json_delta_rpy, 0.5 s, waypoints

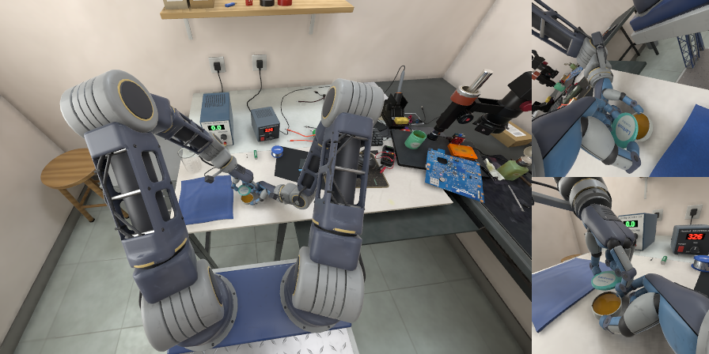R 556 -3 9, -13 78 -62, 98 18 1, 24, tips 15 16 104, 14 66 105, 6 38 53, -9 36 47. L 570 19 40, -11 3 -99, 22 97 0, 29, tips 13 -11 95, 14 -67 95, 5 -38 53, -8 -36 47. Camera 136 -9 679, 61 -7 -79, -12 -99 0

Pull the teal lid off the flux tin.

{"right": {"position": {"x": -0.7, "y": -0.3, "z": -1.4}, "rotation": {"roll": -0.2, "pitch": 0.3, "yaw": 0.0}, "grip": 0.54, "thumb": {"thumb_x": -1.7, "thumb_y": -15.5, "thumb_z": -0.3}, "index": {"index_x": -0.8, "index_y": 13.7, "index_z": -0.5}, "middle": {"middle_x": 0.0, "middle_y": -1.0, "middle_z": 5.0}, "ring": {"ring_x": 0.0, "ring_y": -1.5, "ring_z": 4.5}}, "left": {"position": {"x": 62.1, "y": -6.2, "z": -5.0}, "rotation": {"roll": 0.0, "pitch": 0.0, "yaw": -0.1}, "grip": 0.17, "thumb": {"thumb_x": 0.5, "thumb_y": -13.0, "thumb_z": -1.8}, "index": {"index_x": 1.2, "index_y": 12.6, "index_z": -2.6}, "middle": {"middle_x": 0.0, "middle_y": 0.5, "middle_z": 0.6}, "ring": {"ring_x": 0.0, "ring_y": 0.4, "ring_z": 0.3}}}
